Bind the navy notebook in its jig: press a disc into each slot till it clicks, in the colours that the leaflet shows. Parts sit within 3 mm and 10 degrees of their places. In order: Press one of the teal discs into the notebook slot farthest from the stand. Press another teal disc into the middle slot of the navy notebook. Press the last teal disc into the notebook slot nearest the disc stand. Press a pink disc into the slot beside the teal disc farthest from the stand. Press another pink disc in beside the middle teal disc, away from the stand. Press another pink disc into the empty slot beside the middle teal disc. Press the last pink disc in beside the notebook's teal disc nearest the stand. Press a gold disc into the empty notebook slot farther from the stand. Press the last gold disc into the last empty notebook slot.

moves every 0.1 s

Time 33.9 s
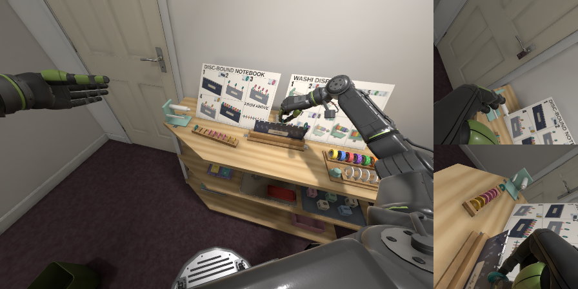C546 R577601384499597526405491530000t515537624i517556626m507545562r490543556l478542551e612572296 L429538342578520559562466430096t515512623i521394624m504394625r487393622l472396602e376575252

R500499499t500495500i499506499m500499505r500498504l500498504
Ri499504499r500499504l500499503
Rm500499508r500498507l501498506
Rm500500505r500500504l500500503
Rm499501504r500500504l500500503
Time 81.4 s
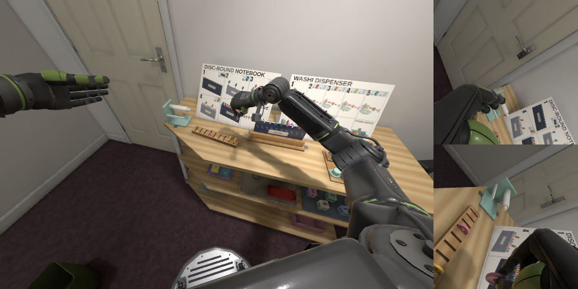C546 R529595388505592540411486544000t515540624i517553625m507544563r490541557l478541552e597576309 L429539342578520559562466430096t515512623i521394624m504394625r487393622l472396602e376575252

R549484497495497501500
R550489497495497501500r500502499e523486485
R551493497496497501500
R551497497496497501500
R550499497495496502500
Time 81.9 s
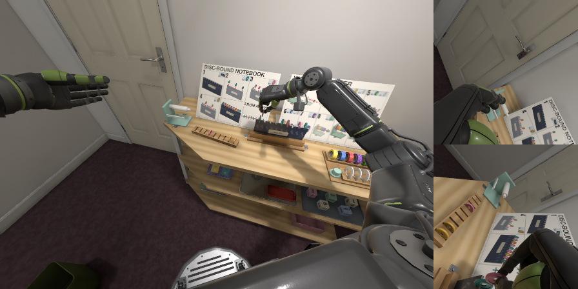C546 R556590387501595533409487540000t515540624i517553625m507545563r490543556l478542551e609570300 L429539342578520559562466430096t515512623i521394624m504394625r487393622l472396602e376575252

R544502498496497501500
R536506498497498501500
R521513498498498500500
R508517498
R501511499
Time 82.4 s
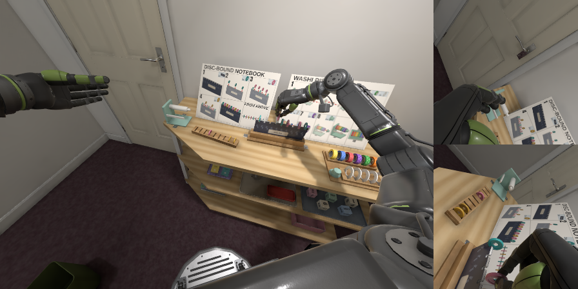C546 R572596386498596528408487536000t515540624i517553625m507545563r490543556l478542551e612570296 L429539342578520559562466430096t515512623i521394624m504394625r487393622l472396602e376575252

hold
hold
Rt505523490
hold
hold
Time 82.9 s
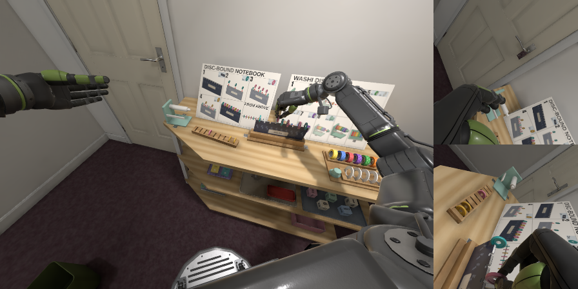C546 R572597386498596528408488537000t515540624i517553625m507545563r490543556l478542551e613570296 L429539342578520559562466430096t515512623i521394624m504394625r487393622l472396602e376575252

hold
R498499498
hold
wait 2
R499500500499503501500
R499502501499504501500
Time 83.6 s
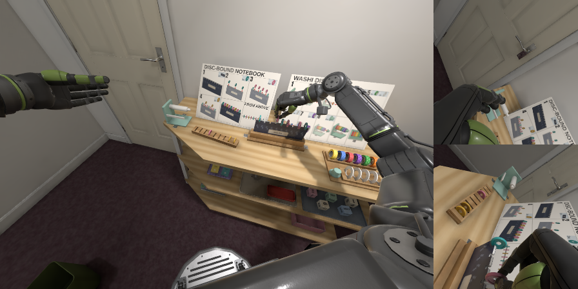C546 R571597386498596527408487538000t515540624i517553625m507545563r490543556l478542551e613571296 L429539342578520559562466430096t515512623i521394624m504394625r487393622l472396602e376575252

R499504500500503500500
R499506499
R500507499
R500507499
hold
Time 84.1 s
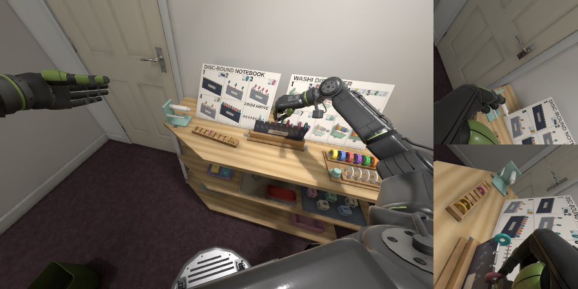C546 R571601386499596527410488541000t515540624i517553625m507545563r490543556l478542551e613572295 L429539342578520559562466430096t515512623i521394624m504394625r487393622l472396602e376575252

hold
R499500498
hold
R501499499500500501500
R501500499
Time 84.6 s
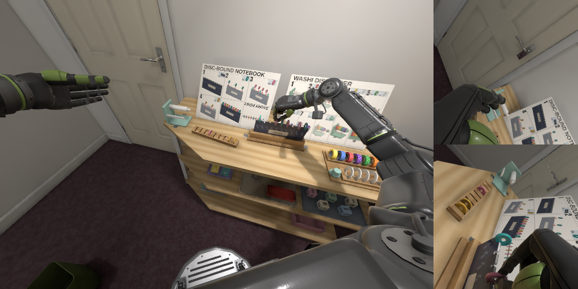C546 R571601386498596527410487541000t515540624i517553625m507545563r490543556l478542551e613572295 L429539342578520559562466430096t515512623i521394624m504394625r487393622l472396602e376575252

R500504499500500501500
R500507499
R500511499t506523490
R500512500
R500512500
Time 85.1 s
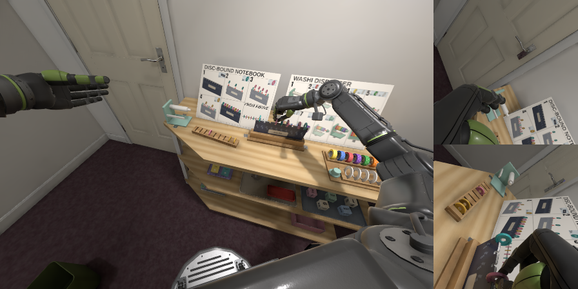C546 R572602387497596529410485541000t514540623i517553625m507545563r490543556l478542551e613573295 L429538342578520559562466430096t515512623i521394624m504394625r487393622l472396602e376575253

Rt504523490
hold
hold
R500510499
R500502499
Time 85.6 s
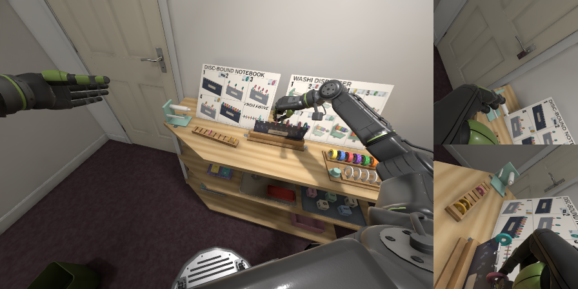C546 R572601387497596528410485541000t514540623i517553625m507545563r490543556l478542551e613573295 L429538342578520559562466430096t515512623i521394624m504394625r487393622l472396602e376575253

R500494499
R500493499
R500493499
R500495498
hold
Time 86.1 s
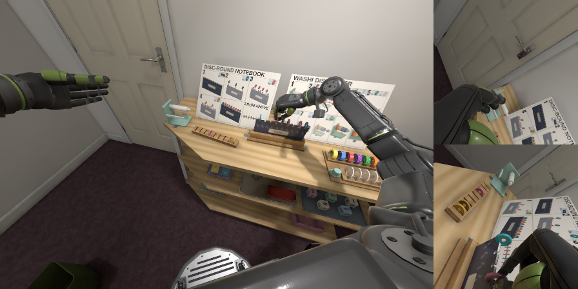C546 R572600386498596527410486541000t515540624i517553625m507545563r490543556l478542551e613572295 L429538342578520559562466430096t515512623i521394624m504394625r487393622l472396602e376575252

hold
hold
R499501499
R499503499t502518493i503481492
R498502499t501506498i501493498
Rt500499500i500501500
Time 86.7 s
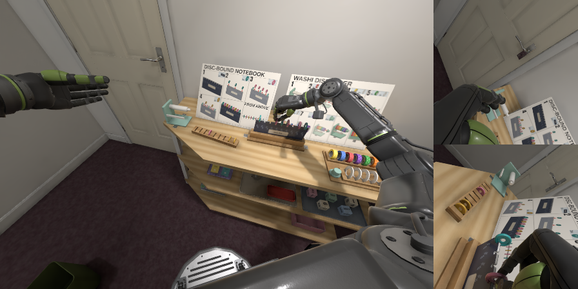C546 R571601386497596527410486541000t514539624i517554626m507545563r490543556l478542551e613572295 L429538342578520559562466430096t515512623i521394624m504394625r487393622l472396602e376575252

R496499500t500497500i499503500
R496497500t500496500i499505500
R497486500i499504500
R494476500
R480477500502501499500t501500499
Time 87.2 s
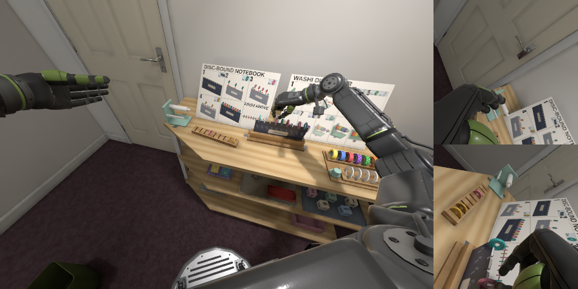C546 R569596386497596527410486541002t514534624i516558626m507545563r490543556l478542551e612571297 L429539342578520559562466430096t515512623i521394624m504394625r487393622l472396602e376575252

R463485501503502498500i500502500m500499503r500499502l500499501e492497510
R452493502504502498500t501499500m500497504r500498506l501498505
R448497503505502499500t500499501m500499507r500498504l500498503
R446502502505502499500i499501500r500497505l501498506
R447504502505503498500i499501500m500500503r500498504
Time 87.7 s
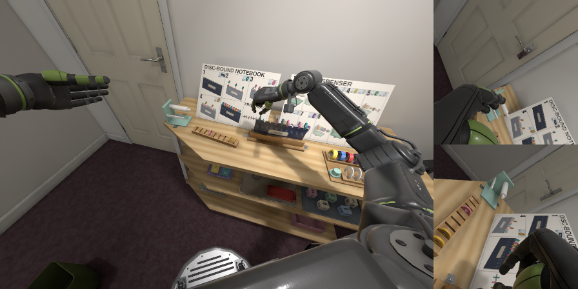C546 R545593389502594534411486543003t515533624i516560626m507543569r490541561l478540555e605573304 L429539342578520559562466430096t515512623i521394624m504394625r487393622l472396602e376575252

R448509502504503498500m500500502l501499504
R449514503504502499500m500500502r500500502
R451518503505502499500m499501503r500500502
R453522502505502498500m500500502r500501501l500500501
R454525502504502499500m500500502r500501501
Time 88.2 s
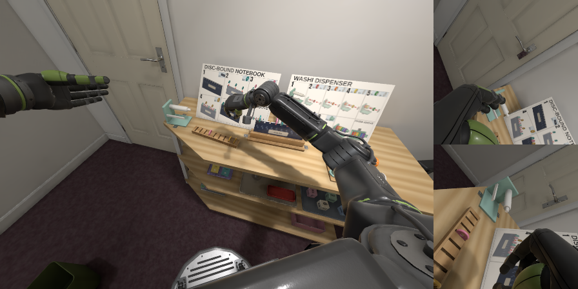C546 R517601391507591541412486546004t515533625i515561626m506543573r490539565l479539559e589580312 L429539342578520559562466430096t515512623i521394624m504394625r487393622l472396602e376575252

R455526502504503499500m500500501r500501501
R455526503504503499500
R457525502504502498500
R468523501503501499500
R481520500502501500500e484507501
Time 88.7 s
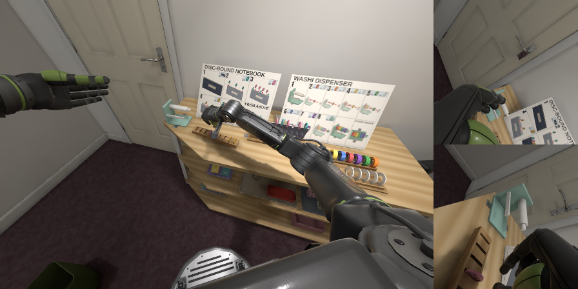C546 R495616393511588546414485549004t515533625i515561626m506543574r490540566l479539560e571588316 L429539342578520559562466430096t515512623i521394624m504394625r487393622l472396602e376575252

R493512500e493503500
R500503500501500500500
hold
hold
hold
hold
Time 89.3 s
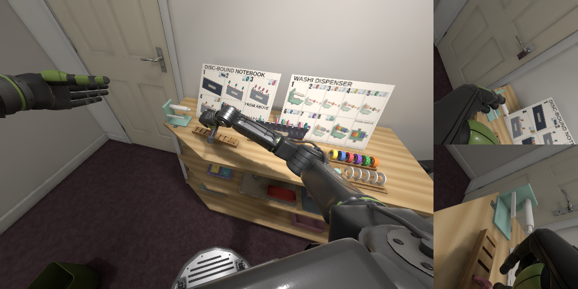C546 R492619393511587547414485549004t515533625i515561626m506543574r490540566l479539560e569589316 L429539342578520559562466430096t515512623i521394624m504394625r487393622l472396602e376575252

hold
R502498500
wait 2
R501499499
hold
R502503499
R503508498
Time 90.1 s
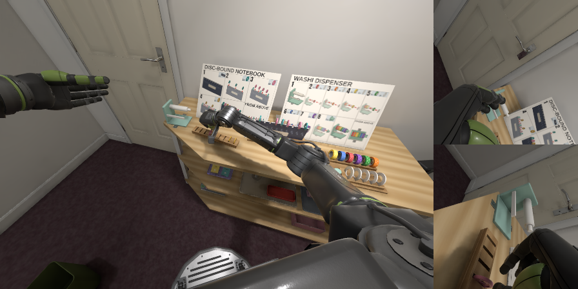C546 R493620393511587547414484549004t515533625i515561626m506543574r490540566l479539560e570589316 L429539342578520559562466430096t515512623i521394624m504394625r487393622l472396602e376575252

R503513498
R502514498
R500511499t500506500i501494500
hold
R500499500i501494500
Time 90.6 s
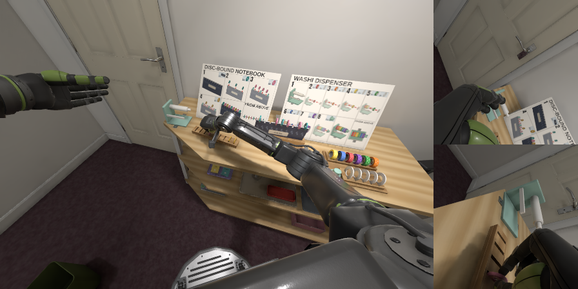C546 R493626393511587547414485549000t515537625i516556626m506543574r490540566l479539560e570592314 L429539342578520559562466430096t515512623i521394624m504394625r487393622l472396602e376575252

R499498500t500505500i500494500
Rt501504498i501495498
Rt502514495i503486494m500500498r500500498l500501498
Rt503522490i504478489m500500497r500500497l501500497
Rt503525489i504476488m500500497
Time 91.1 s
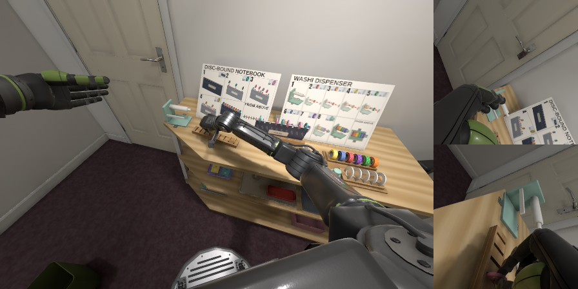C546 R493626393511587547414485549000t515540624i518554625m506543572r490540564l479539558e569592315 L429539342578520559562466430096t515512623i521394624m504394625r487393622l472396602e376575252

Rm500500497r500500497l501500497
R501494499m500500497r500500497
R501486499m500500497l500500498
R505474499m500500497r500500497l500500498
R511463499499499500500
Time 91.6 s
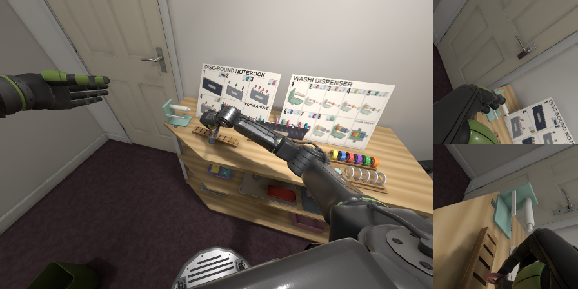C546 R494618393511588547414485549000t515540624i517554625m506543567r491540560l479539554e570589315 L429539342578520559562466430096t515512623i521394624m504394625r487393622l472396602e376575252

R522461498498498501500m500500497r499500497l500501498
R536467497497497502500
R546472497495497502500
R549473497495497501500t504524489m500501498r500501499l500501498
R548473498495496501500
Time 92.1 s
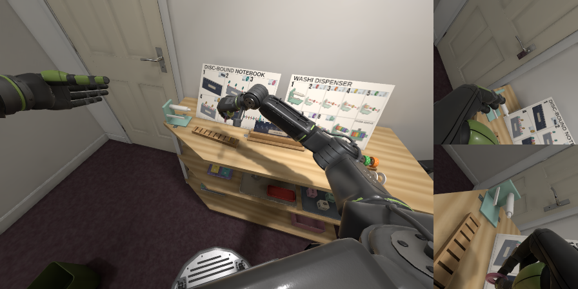C546 R515601392506591542412486545000t515540624i517554625m506544564r490540557l478541552e586580314 L429539342578520559562466430096t515512623i521394624m504394625r487393622l472396602e376575252

R548474498496496502500
R549477497495497502500m500501499r500502499l500501499
R550480497495497502500
R552485497495496502500
R553491497495496502500
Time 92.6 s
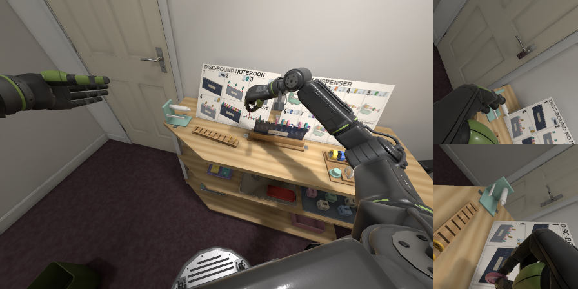C546 R542591390500594534409485540000t515540624i517554625m506545563r490542556l478542550e601573307 L429539342578520559562466430096t515512623i521394624m504394625r487393622l472396602e376575252

R550497497495496501500
R545503498495497501500
R532509498497498501500
R516515499
R505515499e503502497
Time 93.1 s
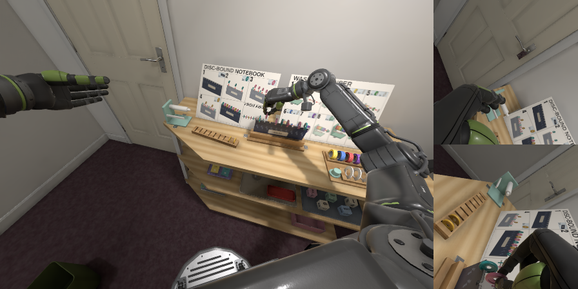C546 R559596389497596529408486537000t515540624i517554625m506545563r490542556l478542550e607572302 L429539342578520559562466430096t515512623i521394624m504394625r487393622l472396602e376575252

R500507499
R500500499500500500500t505523489
hold
R499499499
hold
hold
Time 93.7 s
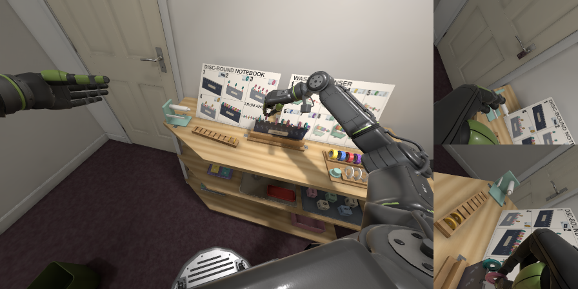C546 R560597389497596528408486537000t515540623i517554625m506545563r490542556l478542550e608572301 L429538342578520559562466430096t515512623i521394624m504394625r487393622l472396602e376575252

R498499498
hold
hold
hold
R500501499499501500500
R500504499499502500500
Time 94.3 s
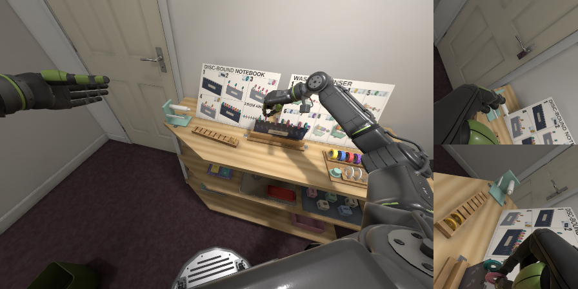C546 R559597389497596528409486538000t515540623i517554625m506545563r490542556l478542550e608572301 L429539342578520559562466430096t515512623i521394624m504394625r487393622l472396602e376575252

R500506499500502499500
R500506499
R500506499
R500506499
hold
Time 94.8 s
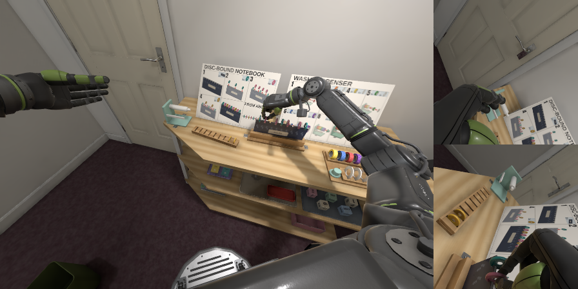C546 R559601389498596528409487539000t515540623i517554625m506545563r490542556l478542550e608573300 L429539342578520559562466430096t515512623i521394624m504394625r487393622l472396602e376575252

hold
R500498499
R500496500
hold
R500498500
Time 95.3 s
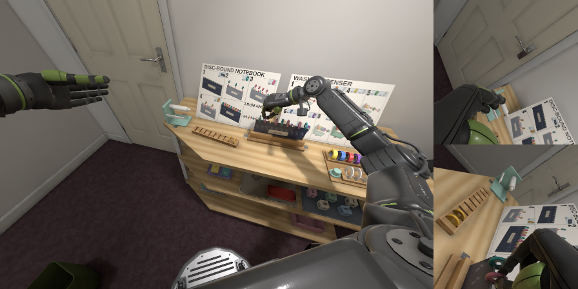C546 R560601389498596528409487539000t515540623i517554625m506545563r490542556l478542550e608573301 L429539342578520559562466430096t515512623i521394624m504394625r487393622l472396602e376575252

R500502500
R500507499
R500510499
R500513499t506523490
R500513500
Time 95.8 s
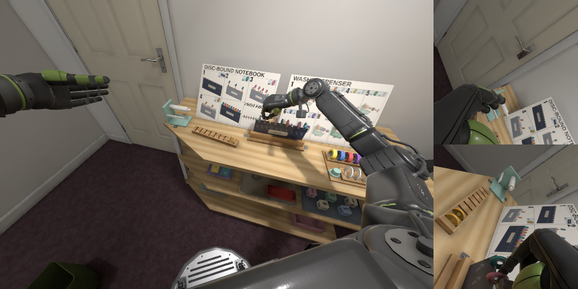C546 R560602391497596529409486539000t514541623i517554625m506545563r490542556l478542550e608574301 L429538342578520559562466430096t515512623i521394624m504394625r487393622l472396602e376575253

Rt504523490
hold
hold
hold
R500502499
R500493498
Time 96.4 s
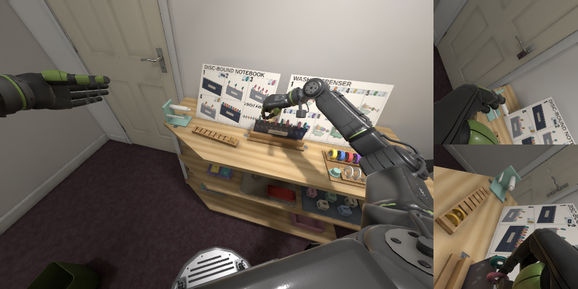C546 R560601390498596528409486539000t514541623i517554625m506545563r490542556l478542550e607574301 L429538342578520559562466430096t515512623i521394624m504394625r487393622l472396602e376575253

R500493499
hold
R500496498
hold
R500498499
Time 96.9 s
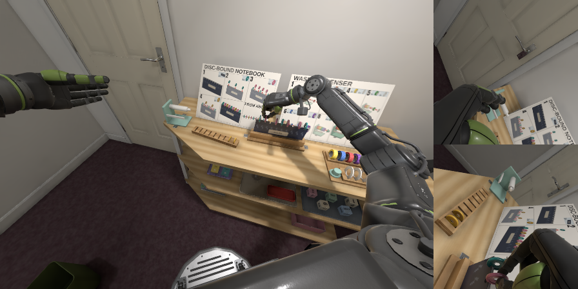C546 R559600390498596528409487539000t514540623i517554625m506545563r490542556l478542550e607573301 L429538342578520559562466430096t515512623i521394624m504394625r487393622l472396602e376575252

hold
hold
R501498499
hold
hold
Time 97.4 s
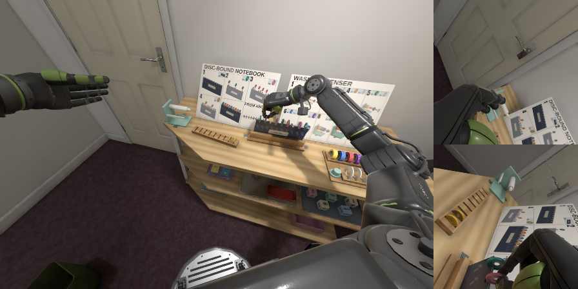C546 R560600390498596528409487539000t514540623i517554625m506545563r490542556l478542550e607573301 L429539342578520559562466430096t515512623i521394624m504394625r487393622l472396602e376575252

R500499499
hold
R500497499
R500492499
R500491499
hold
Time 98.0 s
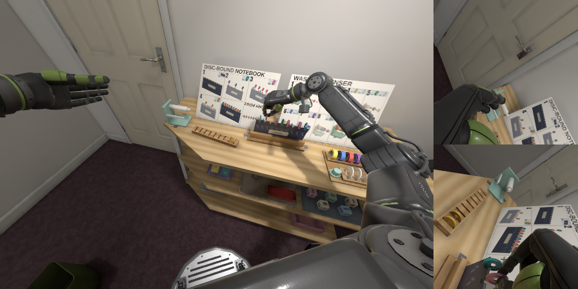C546 R560597390498596528409487539000t514540623i517554625m506545563r490542556l478542550e607572301 L429538342578520559562466430096t515512623i521394624m504394625r487393622l472396602e376575252

hold
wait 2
R499499498500503501500
R499500497500505502500
R500501497500505502500
R501502498
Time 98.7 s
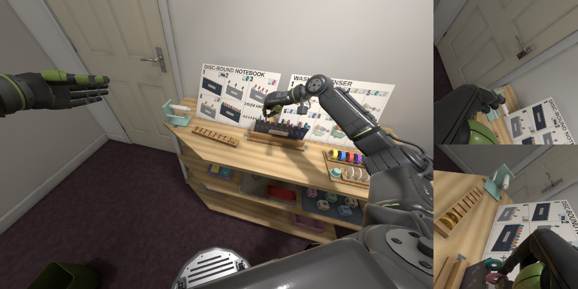C546 R560598389497596528412485545000t514540623i517554625m506545563r490542556l478542550e609573300 L429538342578520559562466430096t515512623i521394624m504394625r487393622l472396602e376575252

R500504499500502500500
R500505499
R500506499
R500506499
hold
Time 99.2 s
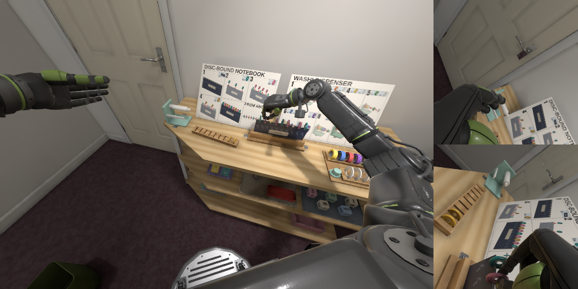C546 R560601389498596528412485546000t514541623i517554625m506545563r490542556l478542550e609574299 L429539342578520559562466430096t515512623i521394624m504394625r487393622l472396602e376575252

hold
R501500499501500503500
R502500499502500505500
R502504499
R501509499
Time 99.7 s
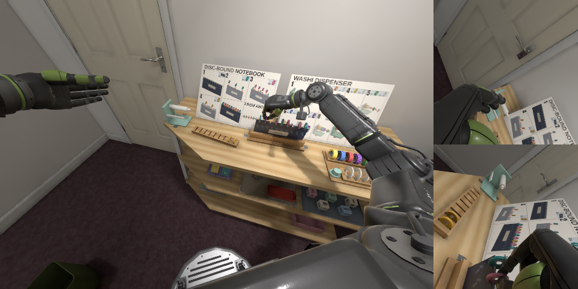C546 R560602390493595530413479545000t513541623i517554625m506545563r490542556l478542550e610575298 L429538342578520559562466430096t515512623i521394624m504394625r487393622l472396602e376575252

R501514499
R501517500
R500517500
R500516500498499499500
hold
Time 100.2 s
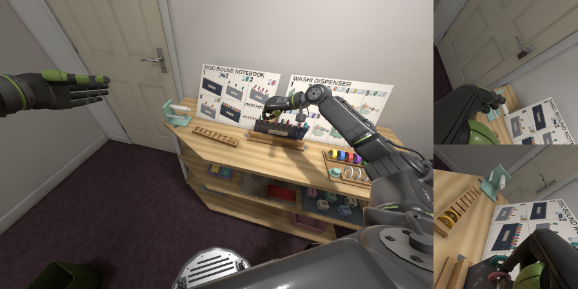C546 R560603390493595531413478545000t512542622i517555625m506545563r490542556l478542550e610576298 L429538343578520559562466430096t515512623i521394624m504394625r487393622l472396602e376575253

hold
R500508499
R500502499
R500496500
R500492499
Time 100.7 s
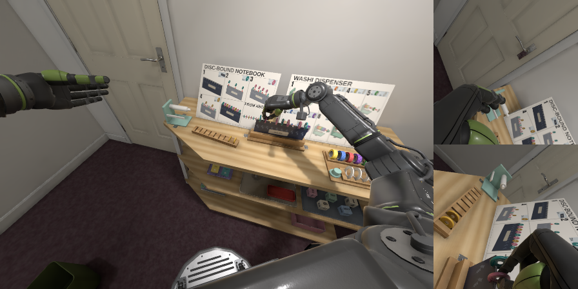C546 R560602389493595529413480545000t512542623i517554625m506545563r490542556l478542550e610575297 L429539342578520559562466430096t515512623i521394624m504394625r487393622l472396602e376575252

R500491498
hold
hold
hold
hold
R499501499e501497500
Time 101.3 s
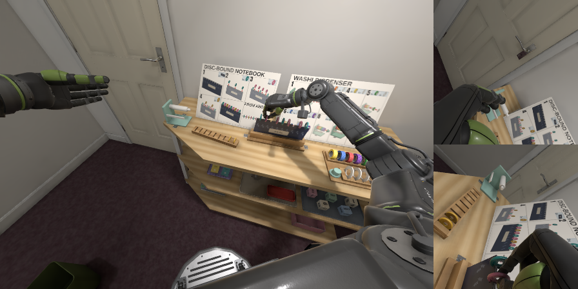C546 R560600389493595529413480545000t512541623i517554625m506545563r490542556l478542550e610574298 L429538342578520559562466430096t515512623i521394624m504394625r487393622l472396602e376575252

R500504499t504517493i503482492
R500502499t501506498i501494498
Rt500499500i500501500
Rt501497500i501503500
Rt501496500i500504500
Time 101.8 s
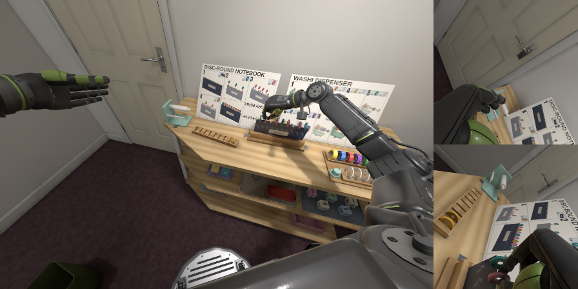C546 R560602389493595529413480545000t512540623i517557626m506545563r490542556l478542550e610574297 L429539342578520559562466430096t515512623i521394624m504394625r487393622l472396602e376575252

hold
hold
Rt501498501m500499503r500499502l500499502
Rt501497501i499501500r500499504l500499503
Rt502497501m500499507r500497505l501498506
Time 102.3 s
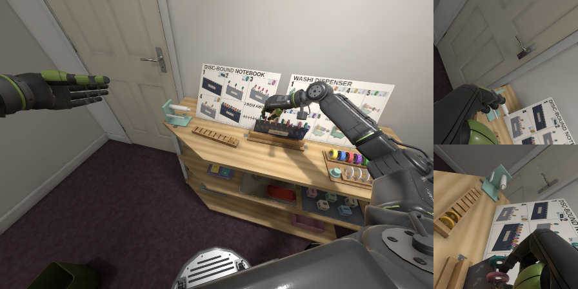C546 R560601389493595529413480545002t513535624i516560626m506544565r490542558l478541552e610574297 L429539342578520559562466430096t515512623i521394624m504394625r487393622l472396602e376575252

R499497499m500500505r500499506l501499503
R499486499m500500503
R496475497m500500502r500501503l500500502
R481476492502501498500m500500502r500500502
R464486487505503496500t501499500i500501500r500500502
